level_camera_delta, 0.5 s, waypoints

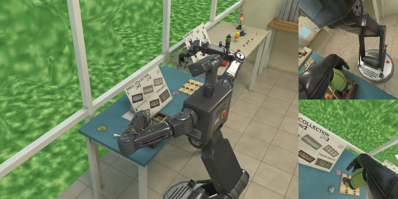R 249 1064 1942, 0 100 0, -66 0 75, 13, tips 14 27 125, 15 66 126, 6 44 74, -10 40 66, -22 39 60. L 55 1295 1410, 0 100 0, -96 0 -30, 22, tips 15 -21 124, 15 -73 125, 6 -44 74, -10 -40 66, -21 -39 59. Base. Camera 1398, 0 57 82, 100 0 0

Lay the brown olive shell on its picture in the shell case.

R499503506499500500499t500500500i500500500m500500500r500500500l500500500 L500500505499500500499t500500500i500501500m500500500r500500500l500500500 B501499500
